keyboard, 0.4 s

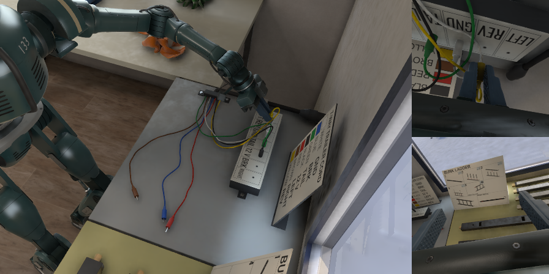R -425 485 133, 93 34 -17, -22 9 -97, 110. L 228 826 783, 62 75 -22, 33 0 94, 11. Base. Camera 919, 3 77 64, 100 -4 0

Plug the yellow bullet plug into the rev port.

L> d5 f5 w1 x11
